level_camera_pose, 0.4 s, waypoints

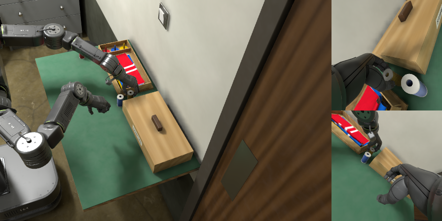R -163 1183 922, 0 100 0, 91 0 41, 45, tips 13 11 104, 20 68 105, 5 68 106, -8 34 55, -18 33 50. L -32 1279 1121, 5 100 0, -99 5 10, 25, tips 13 -19 104, 20 -58 106, 5 -57 105, -8 -34 52, -17 -33 46. Base. Camera 1335, 9 78 62, 99 -11 0
R459796480500600500591500541045t500500500i500500500m500500500r500500500l500500500 L492820530505600500401505510025t500500500i500500500m500500500r500500500l500500500 B500500500

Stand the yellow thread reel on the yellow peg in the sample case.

Rt500499500l500500499 L492818530505600500401505510010t501483496i499509498m499508498r500500497l500499497
